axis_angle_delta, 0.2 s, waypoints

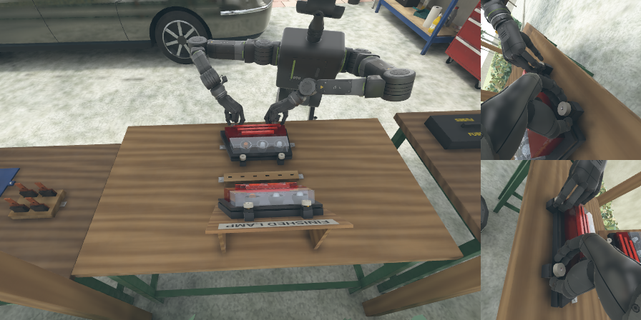R 407 -297 49, 25 1 -97, 16 99 6, 30, tips 15 24 124, 24 69 125, 6 70 125, -10 40 66, -21 39 60. L 367 -108 46, 24 -3 -97, -5 100 -4, 30, tips 15 -24 124, 23 -70 125, 6 -69 125, -10 -41 64, -22 -40 58. Base. Camera 1200 -88 783, -62 -14 -77, -21 98 -1

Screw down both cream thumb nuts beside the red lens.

right position: 0.1 0.0 0.0; rotation: 0.44 0.31 0.84 0.2; gripper: 3.1; thumb: 0.0 0.0 0.0; index: 0.0 0.0 0.0; middle: 0.0 -0.2 0.0; ring: 0.0 0.0 -0.1; little: 0.0 0.0 0.0
left position: -0.2 -0.2 0.0; rotation: -0.01 -0.02 1.00 20.5; thumb: 0.0 0.0 0.0; index: 0.0 0.1 0.0; middle: 0.0 0.0 0.0; ring: 0.0 0.0 0.2; little: 0.0 0.0 0.0
base: -0.1 0.0 0.0
